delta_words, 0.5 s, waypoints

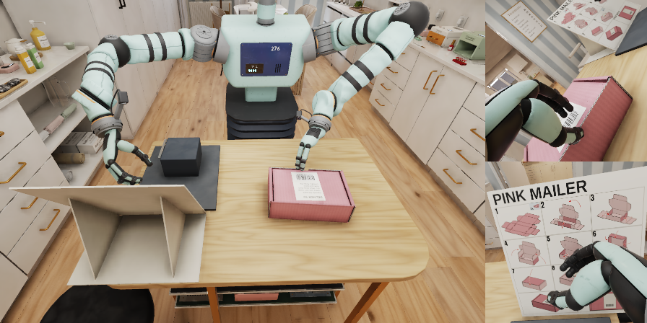R -235 392 439, 75 65 -7, -30 25 -92, 34, tips 12 16 104, 18 63 105, 3 63 105. L 173 480 565, -16 94 -31, 43 35 83, 26, tips 13 -20 104, 18 -59 106, 4 -59 105. Base. Camera 565, 0 64 77, 100 0 0

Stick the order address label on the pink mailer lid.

R down 1 away 1 open 1t500500500 L left 4 down 21 near 17 tipnear 1 ccw 6 open 1t500501500i500500500m500500500 B500500500
